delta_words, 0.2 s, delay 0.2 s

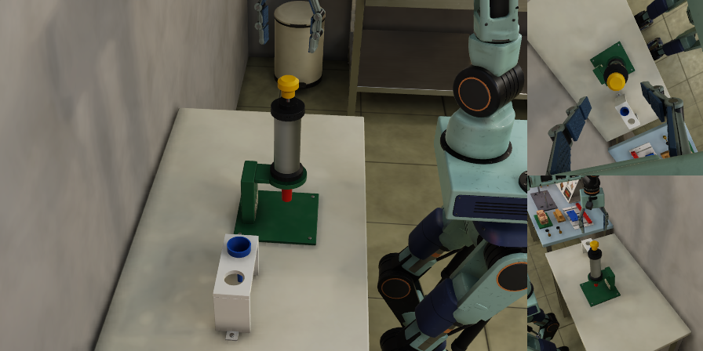R 46 663 1300, -1 100 0, 94 1 -35, 90. Base. Camera 1133, 0 61 79, 100 0 0

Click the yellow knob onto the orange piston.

R up 7 tipaway 0 B500500500
